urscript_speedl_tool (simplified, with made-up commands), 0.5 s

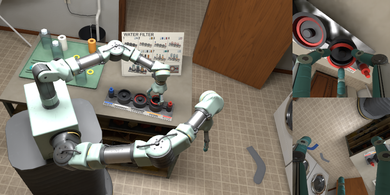R 326 1001 613, 0 100 0, -39 0 92, 142, tips 0 -82 147, 71 41 147, -71 41 147. L 182 1232 994, -1 100 0, 62 1 78, 56, tips 0 35 147, 31 -18 147, -32 -19 147. Base. Camera 1321, 7 78 63, 100 -9 0

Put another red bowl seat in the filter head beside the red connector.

right: speedl(in_tool([0.000, 0.000, 0.000, 0.00, 0.00, 0.00]), a=5)
right: rq_move(0)
right: set_thumb([0.000, 0.000, 0.000])
right: set_index([0.000, 0.000, 0.000])
right: set_middle([0.000, 0.000, 0.000])
left: speedl(in_tool([-0.001, 0.001, 0.008, -0.01, 0.00, 0.01]), a=5)
left: rq_move(181)
left: set_thumb([0.000, 0.000, 0.000])
left: set_index([0.000, 0.000, 0.000])
left: set_middle([0.000, 0.000, 0.000])
set_base([0.000, 0.000, 0.000])
